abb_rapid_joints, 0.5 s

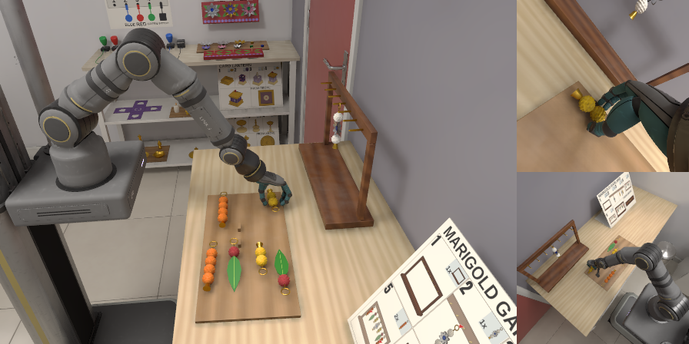R joints 13 46 12 107 9 -8 -21, 549 0 24, 0 0 -100, 100 7 0, 35, tips 13 15 104, 18 63 105, 3 63 105. Torso joints 588. Base. Camera 449 -884 703, 6 84 -55, 100 -8 -2
MoveAbsJ [13.4,45.7,11.7,106.8,9.2,-8.4,-21.4], vmax, fine, tool0;
g_MoveTo 35.4;
Set_thumb [12.6,15.2,104.4];
Set_index [17.8,63.1,104.9];
Set_middle [3.2,63.3,105.1];
Set_torso [587.9];
Set_base [0.0,0.0,0.0];

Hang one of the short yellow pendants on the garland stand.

MoveAbsJ [13.3,45.5,11.7,106.9,9.3,-8.2,-21.3], vmax, fine, tool0;
g_MoveTo 5.7;
Set_thumb [13.6,35.2,100.5];
Set_index [17.7,49.0,103.0];
Set_middle [3.2,55.2,104.2];
